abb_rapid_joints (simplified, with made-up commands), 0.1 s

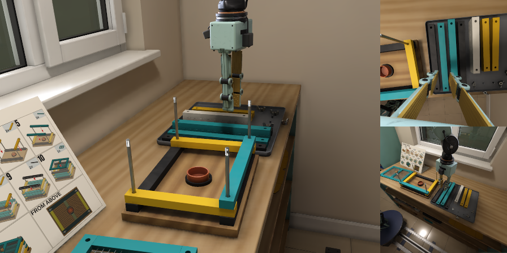R joints 26 48 96 1 37 -44, 763 -362 144, -1 2 -100, 28 -96 -2, 38. Torso joints 252. Base. Camera 31 433 492, 71 -60 -37, -66 -75 -5
MoveAbsJ [26.5,47.6,96.1,0.8,37.4,-43.6], v10, fine, tool0;
g_MoveTo 38.1;
Set_torso [252.1];
Set_base [0.0,0.0,0.0];

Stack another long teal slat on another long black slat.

MoveAbsJ [27.0,51.2,92.1,0.1,36.8,-52.1], v300, fine, tool0;
